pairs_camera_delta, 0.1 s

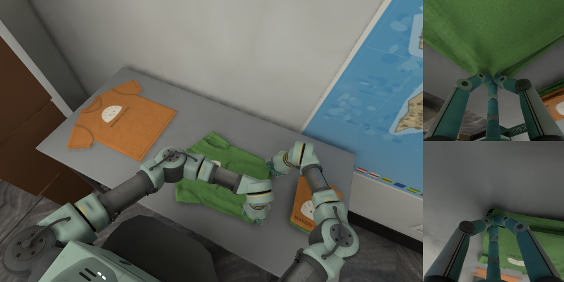R 269 115 953, -16 30 94, -78 54 -31, 2, tips 0 -6 147, 6 7 148, -10 6 145. L 170 287 839, 12 58 81, 53 -72 45, 3, tips 0 9 147, 9 -5 146, -7 -6 147. Base. Camera 888, 3 -53 -85

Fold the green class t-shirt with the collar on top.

R: position x=+3 y=+2 z=+1 rotation rx=-0.2 ry=+0.1 rz=-0.3 grip=+26 thumb thumb_x=+0 thumb_y=+25 thumb_z=-17 index index_x=-31 index_y=-22 index_z=-27 middle middle_x=+26 middle_y=-15 middle_z=-20 | L: position x=+3 y=+2 z=+2 rotation rx=-0.3 ry=+0.4 rz=-0.2 grip=+24 thumb thumb_x=+0 thumb_y=-24 thumb_z=-16 index index_x=-28 index_y=+16 index_z=-23 middle middle_x=+30 middle_y=+19 middle_z=-26 | base forward=+0 left=+0 turn_left=+0.0
